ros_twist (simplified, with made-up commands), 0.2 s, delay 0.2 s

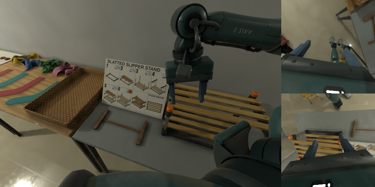R 279 -277 1147, -21 -13 -97, 52 82 -22, 70. L 399 318 1144, 0 0 -100, 0 -100 0, 110. Base. Camera 105 -36 1406, 67 -32 -67, -43 -90 0

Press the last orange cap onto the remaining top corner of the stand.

right_twist: {linear: {x: -0.003, y: 0.001, z: 0.003}, angular: {x: 0.01, y: -0.01, z: -0.05}}
right_gripper: {position: 0.070}
left_twist: {linear: {x: 0.000, y: 0.000, z: 0.000}, angular: {x: 0.00, y: 0.00, z: 0.00}}
left_gripper: {position: 0.110}
cmd_vel: {linear: {x: 0.000, y: 0.000}, angular: {z: 0.00}}
